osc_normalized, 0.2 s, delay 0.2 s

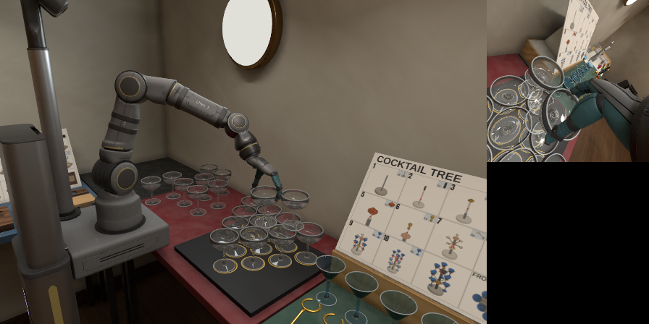R 391 -301 1060, 0 0 -100, 18 -98 0, 77, tips 12 -7 104, 17 82 105, 3 83 106. Base. Camera -242 -946 1447, 61 73 -31, 77 -64 2

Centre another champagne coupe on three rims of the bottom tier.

[0.016, -0.008, -0.058, 0.007, 0.041, 0.000, -0.53, 0.000, 0.000, 0.000, 0.000, 0.000, 0.000, 0.000, 0.000, 0.000, 0.000, 0.000, 0.000]
